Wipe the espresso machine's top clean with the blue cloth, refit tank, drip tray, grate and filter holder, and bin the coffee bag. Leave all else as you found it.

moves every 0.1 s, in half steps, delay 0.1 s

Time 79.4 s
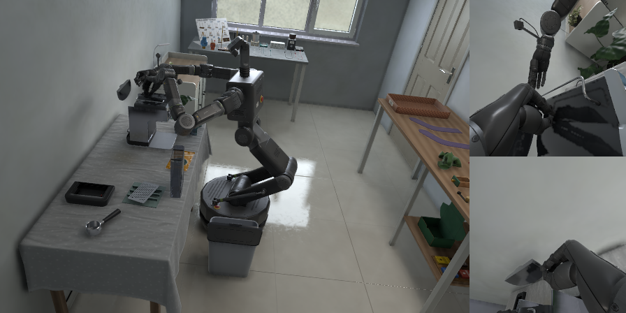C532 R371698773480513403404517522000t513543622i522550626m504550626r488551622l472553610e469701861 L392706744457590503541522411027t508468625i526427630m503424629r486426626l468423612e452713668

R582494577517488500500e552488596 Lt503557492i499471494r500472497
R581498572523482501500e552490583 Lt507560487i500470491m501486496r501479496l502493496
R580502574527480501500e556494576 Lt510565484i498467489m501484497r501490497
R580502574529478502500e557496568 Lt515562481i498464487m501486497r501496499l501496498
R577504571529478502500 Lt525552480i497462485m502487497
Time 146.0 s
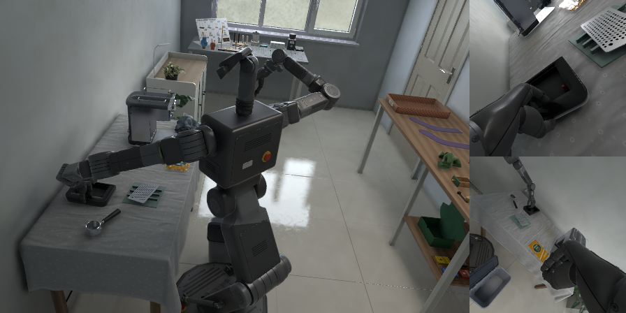C532 R538664671500600500401500487000t513542623i521550625m503551626r488551622l472553610e621646639 L350774573500600492495492400014t514469624i524439625m506442624r491460559l479460554e398683515

L500474500r500499497l500499498
L498454499
L499436497
L514432507500494500500r499499499l500499499
L540440524498484499500
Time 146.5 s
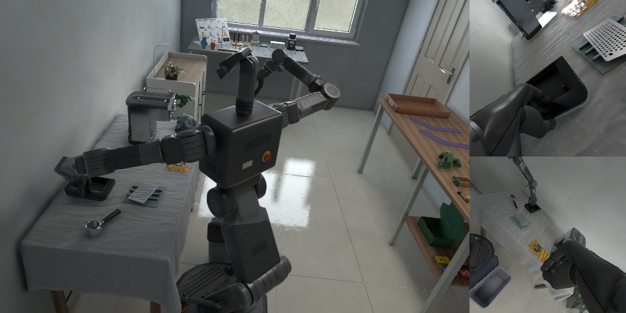C532 R538664671500600500401500487000t513542623i521550625m503551626r488551622l472553610e621646639 L351762574499600491497491400013t514469624i524439625m506442624r490459557l479458552e396673508

L563460538498474499500e489438477
L573482546498470499500t504479492r500498499e490440503
L574496544498470499500e492446525
L559500537501476498500e494452536
L547500529501480498500e495456545
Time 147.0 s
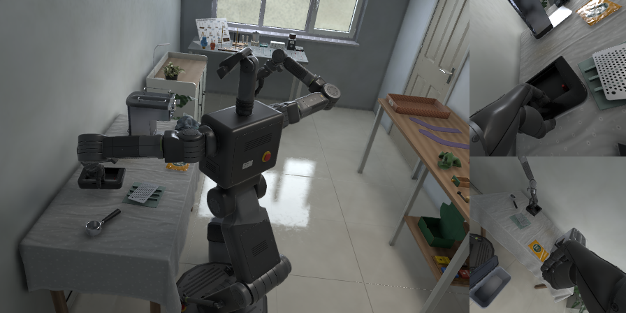C532 R538664671500600500401500487000t513542623i521550625m503551626r488551622l472553610e621646639 L368757585502599490520490403013t515469624i524439625m506442624r490457556l478458551e393658510

Re500500500 L537500521500482500500e499456546
L538500519498484499500e502464545
L538498524499484497500e503480535
L544504526499480497500e501512509
L538502524500482500500
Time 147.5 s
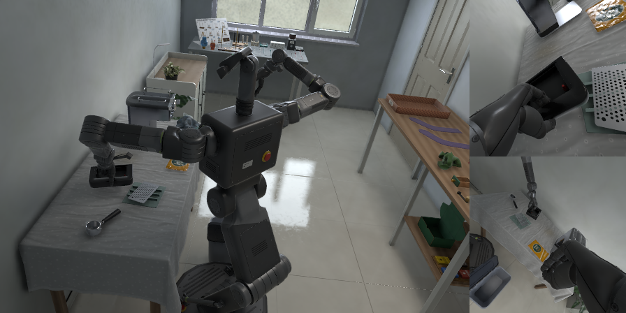C532 R538664671500600500401500487000t513542623i521550625m503551626r488551622l472553610e621646639 L379758591504599489535488407013t515469624i524439625m506442624r490457556l478458551e393652519

L517498512502490501500
L504496501502496501500t505479493i498511497m499504499
hold
hold
hold
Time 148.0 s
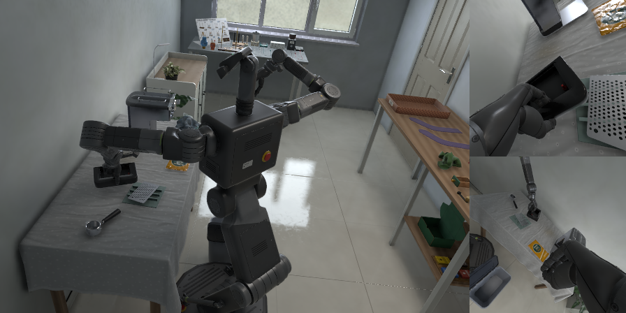C532 R538664671500600500401500487000t513542623i521550625m503551626r488551622l472553610e621646639 L382758593504599490539489409014t515469624i524439625m506442624r490457556l478458551e393655518

B499499500
B495495500
B489489500
B483483500
B477477500
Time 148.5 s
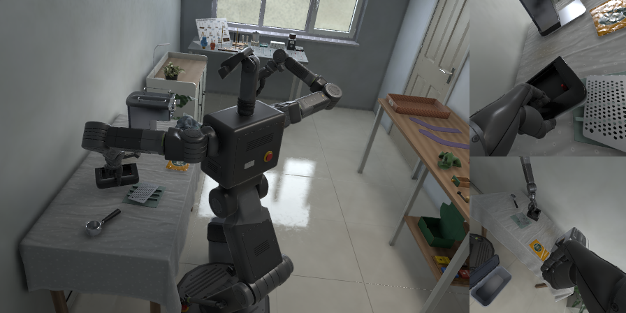C532 R543664670500600500401500487000t513542623i521550625m503551626r488551622l472553610e628646638 L387759593505599490539489409014t515469624i524439625m506442624r490457556l478458551e399655517

B472472501
B466466501
B462462500
B458458500
B456456501
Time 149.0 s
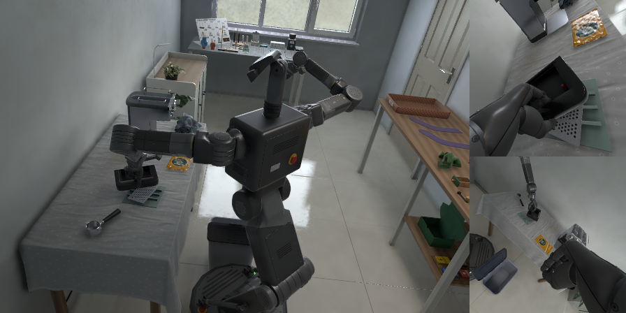C532 R570664669500600500401500487000t513542623i521550625m503551626r488551622l472553610e654646638 L414758591505599490539489409014t515469624i524439625m506442624r490457556l478458551e426655516

L500498500 B453453501
B452452501
B452452500
B451451500
B452452501
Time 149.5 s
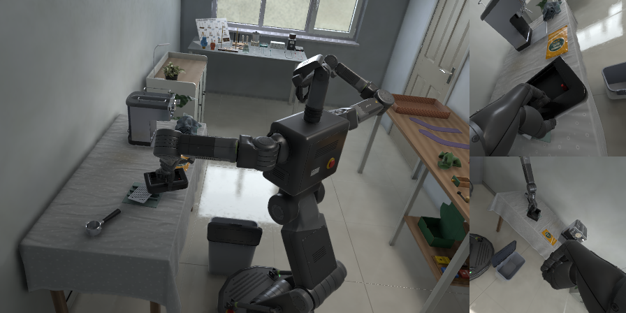C532 R608664668500600500401500486000t513542623i521550625m503551626r488551622l472553610e691646637 L452758590504599490539489409014t515469624i524439625m506442624r490457556l478458551e463655515

B454454501
B456457500
B460460500
B463463501
B469469501
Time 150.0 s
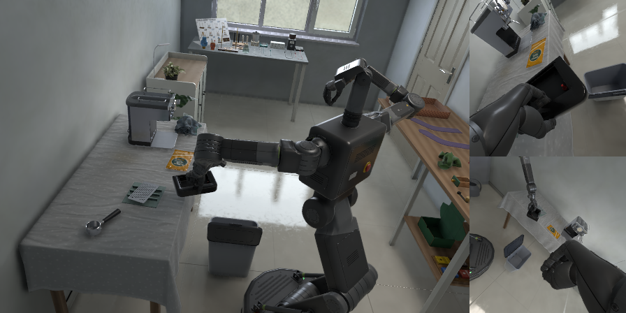C532 R641664667499600500401500486000t513542623i521550625m503551626r488551622l472553610e724646636 L485758588504599490540489409014t515469624i524439625m506442624r490457556l478458551e496655513

B474474500
B479479500
Lt504479493i497512496 B485485500
B491491500
hold
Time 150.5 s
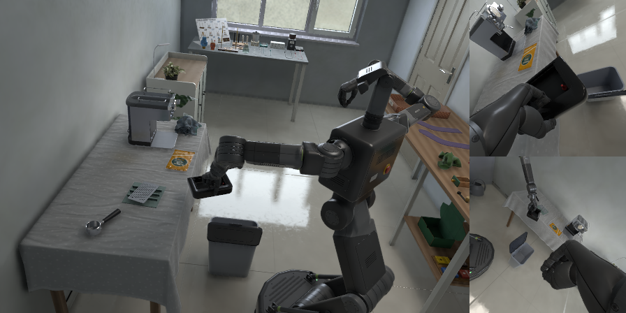C532 R656664666499600500401499486000t513542623i521550625m503551626r488551622l472553610e738646635 L500758587504599490540489409013t515469624i523439625m506442624r490457556l478458551e511655512

B501497502
B503493504
B505488507
B507483509
B509479512
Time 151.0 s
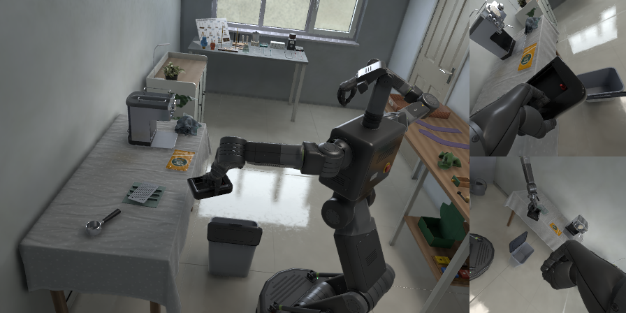C532 R654664671500600501401500484000t513542623i521550625m503551626r488551622l472553610e739646642 L500758589505599490542489410013t516469624i522439625m506443624r490457556l478458551e514655515

Lt503479492m500503499 B511475514
B513470516
B514467518
B516463521
B517459523
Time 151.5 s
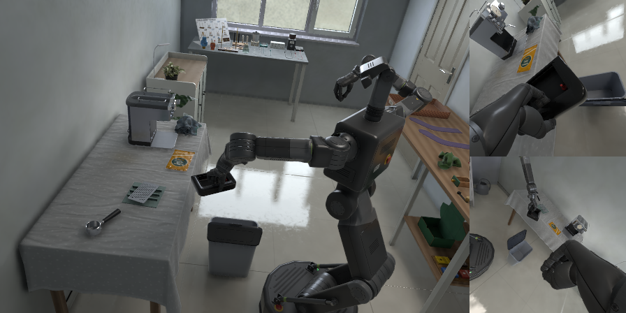C532 R653664687500600500402500479000t513542623i521550625m503551626r488551622l472553610e739646659 L504758596505599490547489412013t515469624i522439625m506442624r490457556l478458551e521655521

B519456524
B521453526
B522449528
B523448529
B525444531
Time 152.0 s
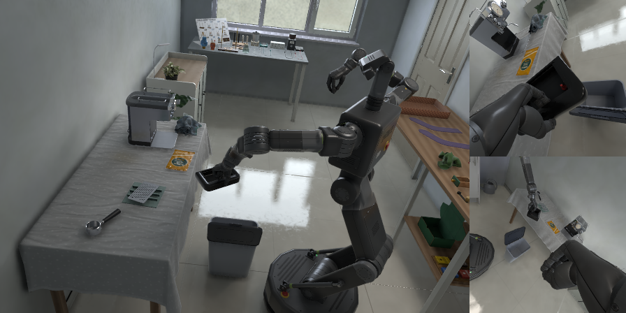C532 R649664717500600500405500468000t513542623i521550625m503551626r488551622l472553610e737646702 L511758611506599491556489418013t515469624i522439625m506442624r490457556l478458551e536655539

B526442533
B526440534
B527440534
Lt502479493i499511496 B528438534
B528437535
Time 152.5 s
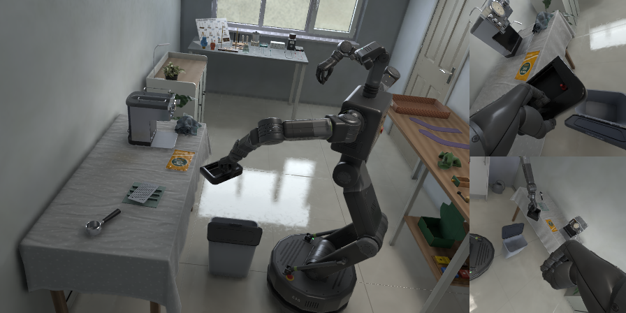C532 R640664751500600500410500456000t513542623i521550625m503551626r488551622l472553610e729646747 L516758628507599492566489426013t515469624i523439625m506442624r490457556l478458551e551655560

B529435536
B529435536
B528436536
B528436536
B528438535
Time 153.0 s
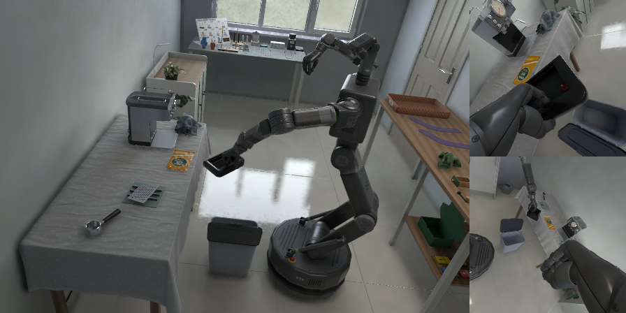C532 R625664787500600500417500444000t513542623i521550625m503551626r488551622l472553610e714646795 L520758647508599493576489436013t514469624i523440624m506442624r490457556l478458551e564655585

B528438534
B527439534
B526441533
B526442533
B525445531
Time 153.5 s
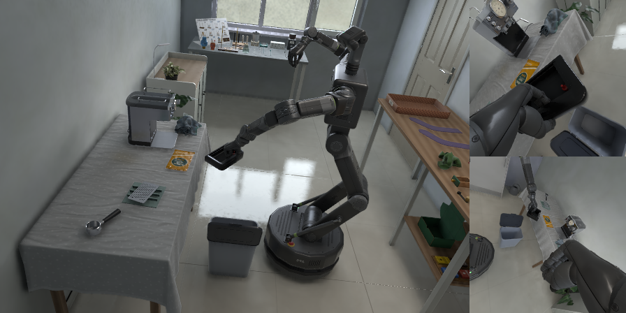C532 R607664817500600500425500434000t513542623i521550625m503551626r488551622l472553610e694646837 L521758665509599494583489446013t514469624i523440624m506442624r490457556l478458551e572655609

B524447529
B522449528
B520453527
Lt504478493 B519456525
B518458523
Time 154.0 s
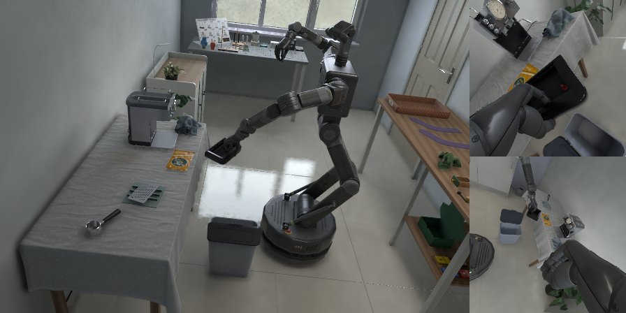C532 R591665838500600500432500427000t513542623i521550625m503551626r488551622l472553610e677646863 L519758679510599495588489454013t514469624i523440624m506442624r490457556l478458551e576655626

B517462521
B515466519
B513470516
B511474514
B509479512
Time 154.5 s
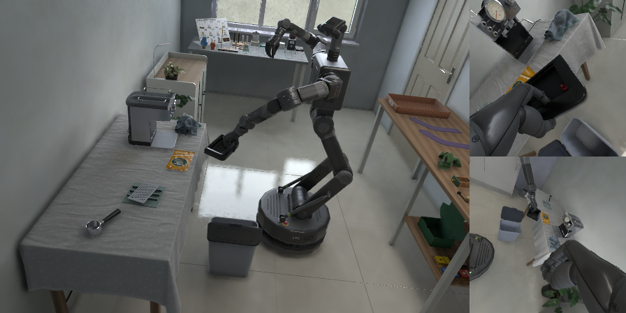C532 R576664854500600500438500422000t513542623i521550625m503551626r488551622l472553610e658646889 L517758690510599495592489461013t514469624i523440624m506442624r490457556l478458551e578655643

B507483510
B505487507
B503492505
B501496502
hold
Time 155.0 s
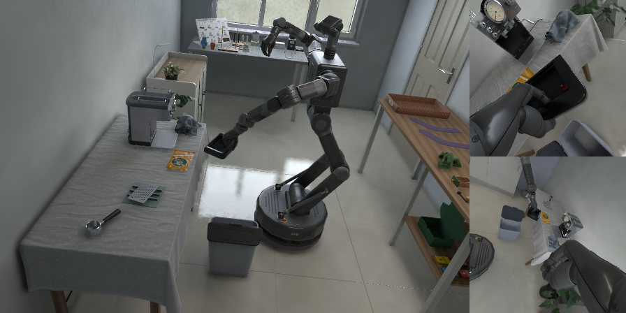C532 R571664859500600500440500420000t513542623i521550625m503551626r488551622l472553610e653646896 L517758693511599496592489464013t514469624i523440624m506442624r490457556l478458551e579655648

hold
hold
hold
hold
Lt505478492i499509498
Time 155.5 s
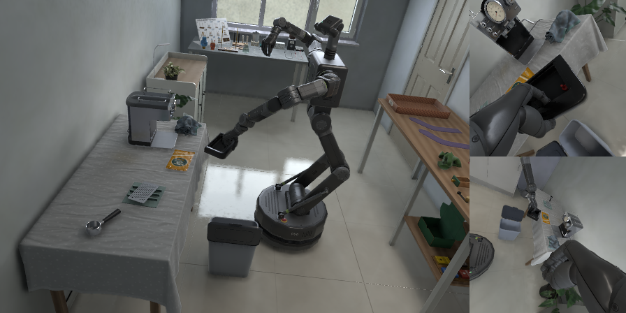C532 R572664859500600500440500420000t513542623i521550625m503551626r488551622l472553610e653646896 L517758693510599496592489464013t514469624i523440624m506442624r490457556l478458551e579655648

B504500500
B513500500
Lt504479492i499512496 B524501499
B535502499
B544502499
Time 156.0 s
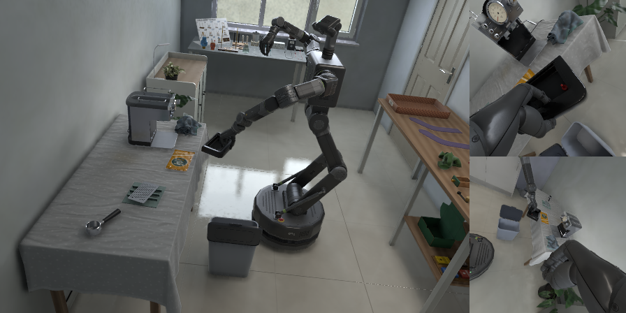C532 R564664859499600500439499420000t513542623i521550625m503551626r488551622l472553610e643646896 L508757693510599496592489463013t515469624i524439625m506442624r490457556l478458551e569655648

B551501499
B555502499
B558502499
B559502499
B558502499
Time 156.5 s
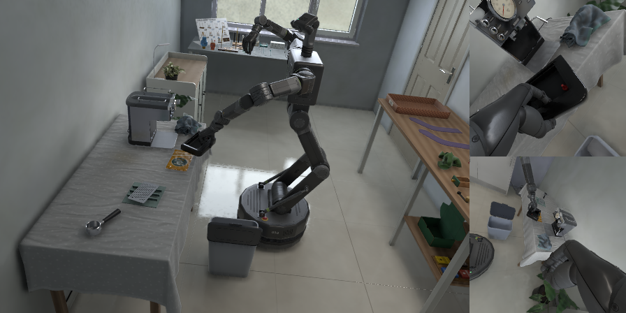C532 R533664859499600500439500421000t513542623i521550625m503551626r488551622l472553610e614646896 L477758694510599496592489463013t515469624i524439625m506442624r490457556l478458551e538655648

B554502498
B549502498
B541501499
B531501500
B522501500
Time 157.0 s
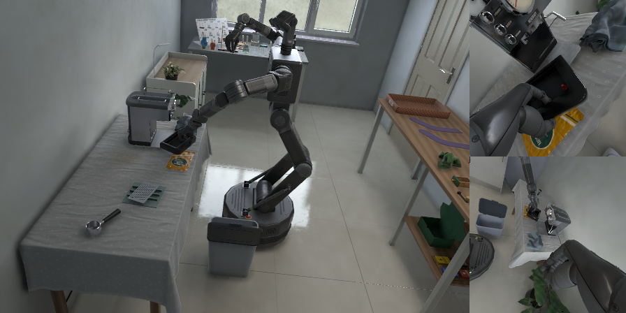C532 R507665860500600500439500421000t513542623i521550625m503551626r488551622l472553610e590645896 L451758695511599496592488463013t515469624i524439625m506442624r490457556l478458551e513655649

B511500500
hold
hold
hold
hold
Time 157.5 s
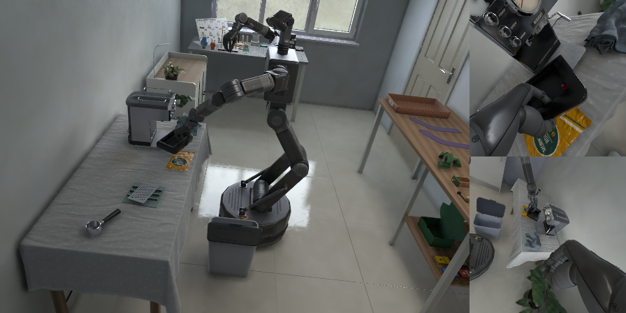C532 R506664860499600500439500421000t513542623i521550625m503551626r488551622l472553610e587646896 L449758695510599496592489463013t515469624i524439625m506442624r490457556l478458551e510655649

hold
hold
hold
hold
L503498503
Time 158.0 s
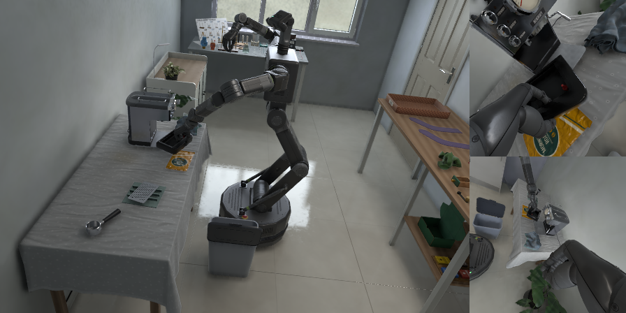C532 R505664860500600500439500421000t513542623i521550625m503551626r488551622l472553610e587646896 L449758695510599496592489463013t515469624i524439625m506442624r490457556l478458551e510655649

L507500522500494500500
L512500544500486500500e502536501
L518500563500478500500
L523502575501474498500
L525502587501474498500
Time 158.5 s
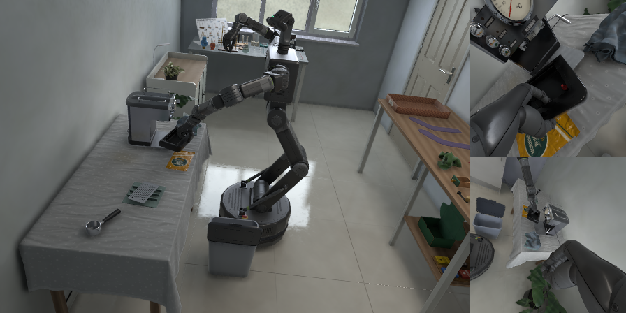C532 R505664860500600500439500421000t513542623i521550625m503551626r488551622l472553610e587645896 L452759708512599497596488476013t515469624i524439625m506442624r490457556l478458551e509662651

L525502587501472498500
L525502582501472498500e467524552
L522502577501474498500e469522555
L518500559500482500500e476516547
L515500543500488500500
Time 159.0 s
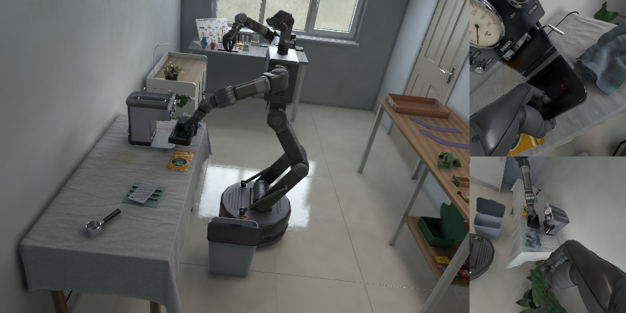C532 R505664860500600500439500421000t513542623i521550625m503551626r488551622l472553610e587646896 L458760729514599500599486499013t515469624i524439625m506442624r490457556l478458551e501669664

L508500520500492500500
L504498508
hold
hold
hold
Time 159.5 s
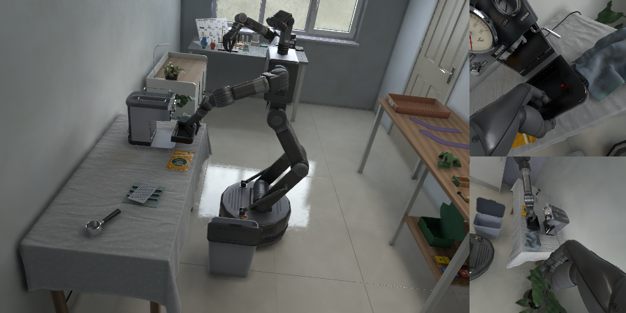C532 R505664860500600500439500421000t513542623i521550625m503551626r488551622l472553610e587646896 L459760732514599501599486502013t515469624i524439625m506442624r490457556l478458551e500670667

L480510502498498499500
L461520503498496499500t505478492i497511497m500504499
L449526506496496499500
L447526505496496499500
L447522505
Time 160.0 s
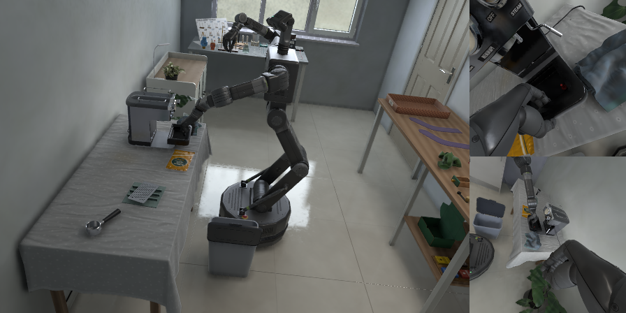C532 R505664860500600500439500421000t513542623i521550625m503551626r488551622l472553610e587646896 L449765733516599499599484506013t516469624i523438625m506442625r490457556l478458551e498673674

L448518503498498499500e488510542
L449512501e488506542
L449508500
L452506498
L454504499
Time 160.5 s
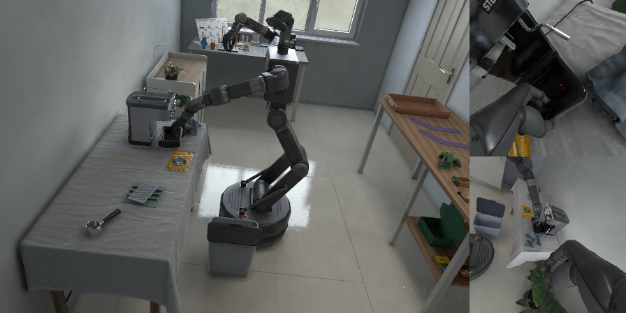C532 R505664860500600500439500421000t513542623i521550625m503551626r488551622l472553610e587646896 L435769734517599498598483507013t516469624i523438625m506442625r490457556l478458551e495676684

L462504500
L473504499
L479502499
L485502499
L492500497
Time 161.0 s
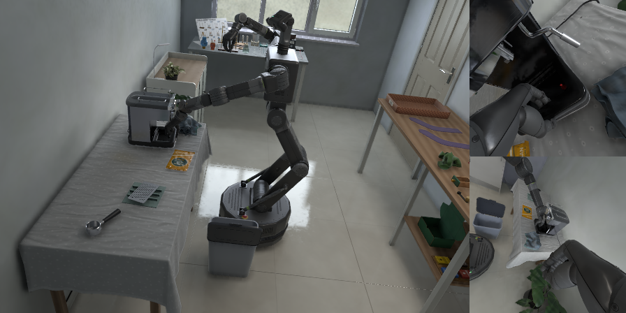C532 R505664860500600500439500421000t513542623i521550625m503551626r488551622l472553610e587646896 L428771734517599498598483506013t515469624i523439625m506442625r490457556l478458551e495679690

L499498497499498502500
hold
hold
L501498498500500500500t503483495i499509498m500503499
Lt501494498i500503499m500501499
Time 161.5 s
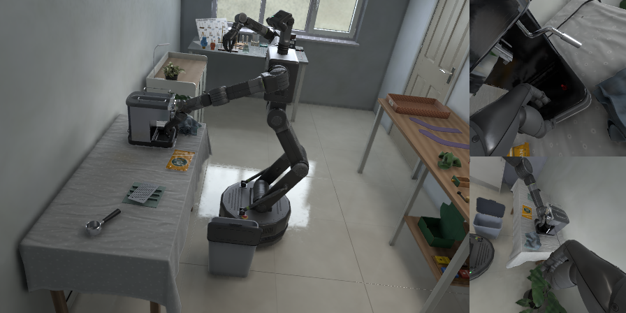C532 R505664860500600500439500421000t513542623i521550625m503551626r488551622l472553610e587646896 L428771734516599497598484507014t515469624i523438625m506442625r490457556l478458551e495680691

Lt500501500i500499500m500499500
Lt500501500
Lt500501500i499499500m500498500
Lt501501500i499498500m500497500
Lt501505499i500495499m500492500r500501501l500501501
Lt501510500i500488500m500487501r500501502l500500503
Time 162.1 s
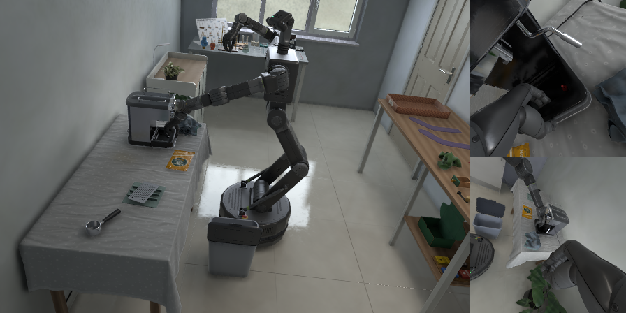C532 R505664860500600500439500421000t513542623i521550625m503551626r488551622l472553610e587646896 L428771734516599497598484507020t515472624i523435626m506439625r490457556l478458551e495680691

Lt500511500i501487500m500486501r500502506l500501504
Li501492500r500501504l501503504
Rt500502499 L501498498t500503500r500502506l501502505
Lr500501505l501501503
Ri500498500 Li500501500
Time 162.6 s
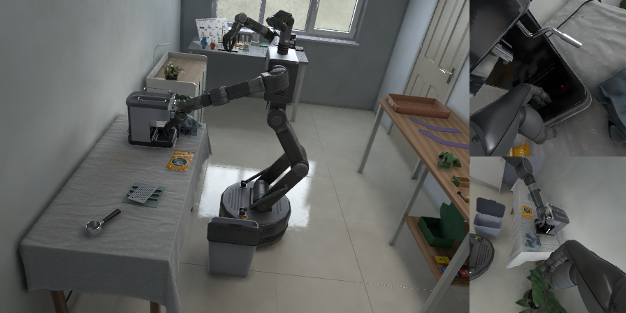C532 R505664860500600500439500421000t513542623i521550625m503551626r488551622l472553610e587646896 L427771734516599497598484507045t515483624i524423625m506424626r490460563l479461557e495680691

Ll500500502
Lr500500501
Ll500500501
Rt501502500
hold
Rt500496502i500506502m501496497r500500499
Rt499481504i501523504m502489484r501492491l503496497
Rt500460502i497542501m502487465r503483472l508486485
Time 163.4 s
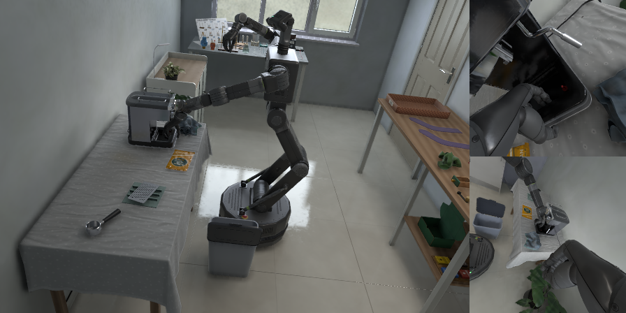C532 R505664860500600500439500421001t513536625i522559628m504546621r488548619l473552609e587646896 L427771734516599497598484507045t515483624i524424625m506423626r490460566l479461560e495680691

Rt498463500i496540498m502495457r503488455l509482465
Rt501465496i496530495m500504468r501498459l503491461
Rt502480496i496519495r499505478l499501468
Rt502488497i497512496r499503493l498505485
Rm500501499l499502495
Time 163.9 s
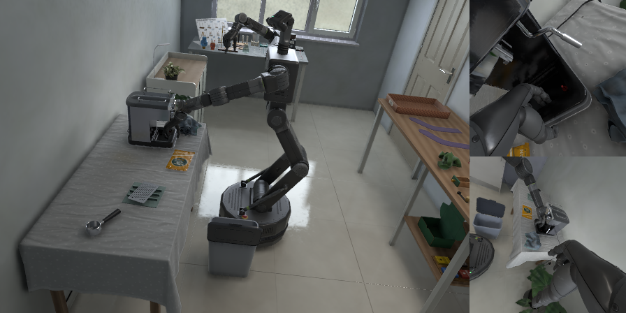C532 R505664860500600500439500421067t514490623i516600625m506543575r490538569l479539561e587646896 L427771734516599497598484507045t515483624i524424625m506423626r490460566l479461560e495680691

Rr500502497l500500498
Rt501499500
Rr500501499
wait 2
Rr500500499
L501492498501500504500
L503476497502500513500
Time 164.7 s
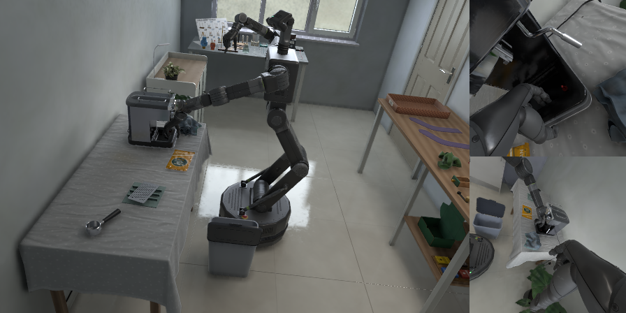C532 R505664860500600500439500421070t515487623i515601625m506543575r490540566l479539559e587646896 L427771734516599497598484507045t515483624i524424625m506423626r490460566l479461560e495680691

L508462496503500522500e499470460
L512452496503500528500e502468452
L530454500504500527500e506474451
L559462501
L580466500501502504500
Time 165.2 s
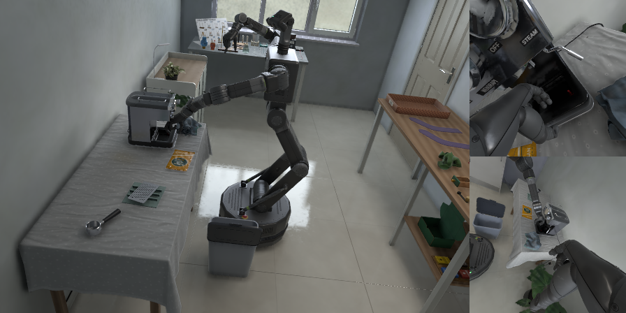C532 R505664860500600500439500421070t515487623i515601625m506543575r490540566l479539559e587645896 L434760734495600500600505507045t515483624i524424625m506423626r490460566l479461560e496672678

L585462493500504500500
L579452480501508498500e516464442
L568438462501516498500
L557426445499524497500
L549420438499526497500
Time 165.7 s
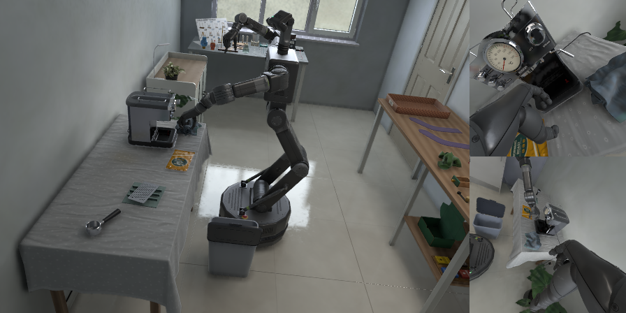C532 R505664860500600500439500421070t515487623i515601625m506543575r490540566l479539559e587646896 L453746728495600500600505496045t515483624i524424625m506423626r490460566l479461560e503663659

L544418435499528496500e560432413
L542418434499528496500e569434416
L542416434501528498500e582440420
L544420435499528497500
L542420434499528497500
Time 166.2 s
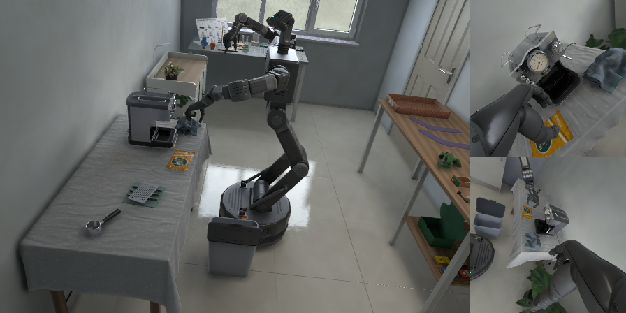C532 R505664860500600500439500421070t515487623i515601625m506543575r490540566l479539559e587645896 L465724711496600501596504471045t515483624i524424625m506423626r490460566l479461560e523647637

L541420436499528497500e607488435
L541418436499528497500
L542418434499528496500
L539418435501526496500
L538420437501526498500
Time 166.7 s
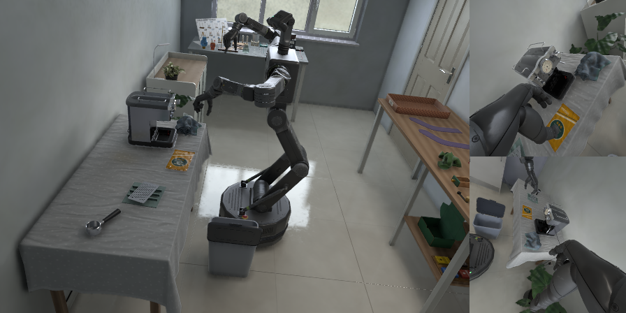C532 R506664860499600500439500421070t515487623i515601625m506543575r490540566l479539559e587646896 L476703694498600501586502448045t515483624i524424625m506423626r490460566l479461560e551648624

L539418435499528497500
L540418438499528497500
L541418436499528497500
L539418435499530497500
L539418435499528496500
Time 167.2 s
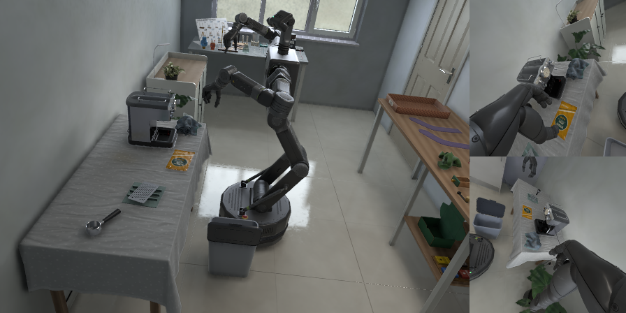C532 R506664860499600500439500421070t515487623i515601625m506543575r490540566l479539559e587646896 L488682678498600501570502428045t515483624i524424625m506423626r490460566l479461560e568655621

L539416435499528496500
L535424442499526497500
L526438454499520497500
L517458470499514497500
L505480485
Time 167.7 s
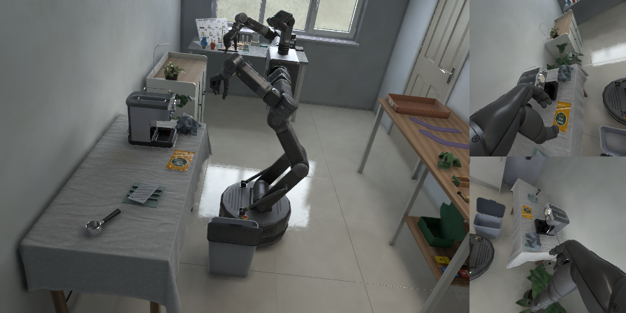C532 R506664860499600500439500421070t515487623i515601625m506543575r490540566l479539559e587646896 L497664665499600500554501416045t515483624i524424625m506423626r490460566l479461560e570656621

hold
hold
hold
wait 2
L496500501
hold
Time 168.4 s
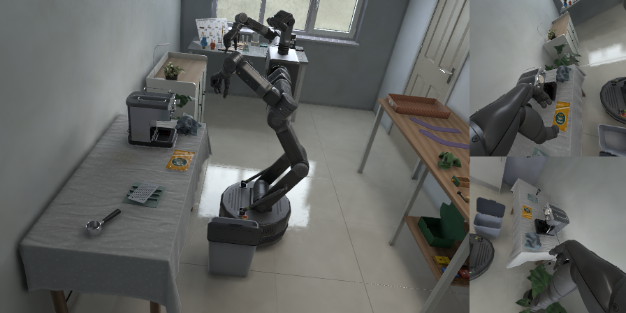C532 R506664860499600500439500421070t515487623i515601625m506543575r490540566l479539559e587646896 L497664664500600500553500415045t515483624i524424625m506423626r490460566l479461560e569655621

hold
hold
hold
B496500500
B489500501
L500498500 B480501502
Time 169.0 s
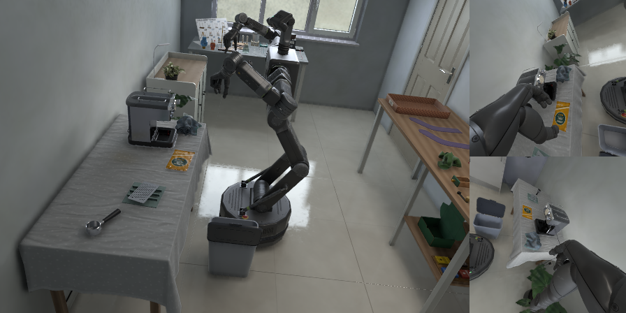C532 R506664859500600500439500421070t515487623i515601625m506543575r490540566l479539559e589646896 L498664664500600500554500416045t515483624i524424625m506423626r490460566l479461560e571655621

B472501503
B465501503
L509496499 B458501504
B453501504
B448501505
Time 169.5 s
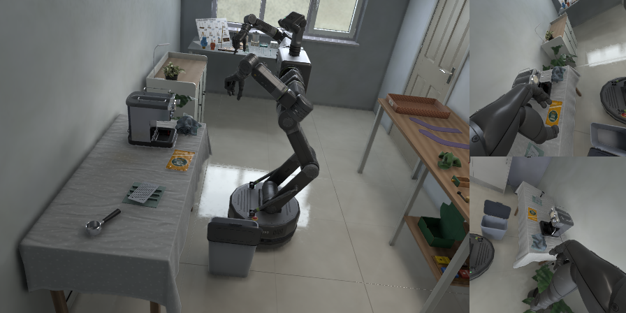C532 R526664857500600500440500420070t515487623i515602625m506543575r490540566l479539559e607646895 L520664661500600500555500416045t515483624i524424625m506423626r490460566l479461560e593655620

B444501505
B443502505
B442502505
B442501505
B444501505
